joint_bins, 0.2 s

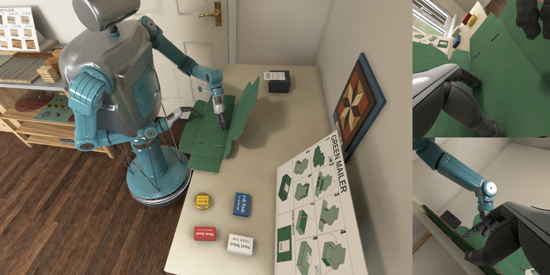R joints -24 6 -32 114 -26 12 12, 331 33 787, 69 47 -55, 45 32 83, 42, tips 16 16 125, 21 73 125, 4 73 125. L joints 38 22 -42 103 44 -72 -28, 479 58 758, 14 6 -99, -32 95 1, 93, tips 15 7 124, 20 -103 124, 4 -101 125. Torso joints 240. Base. Camera 666 -751 1561, -22 63 -74, 97 23 -10

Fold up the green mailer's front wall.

145 135 120 142 131 95 135 80 128 128 128 128 128 128 128 128 128 128 128 128 128 128 128 128 246 128 128 128 128 128 128 128 128 129 128 128 128 128
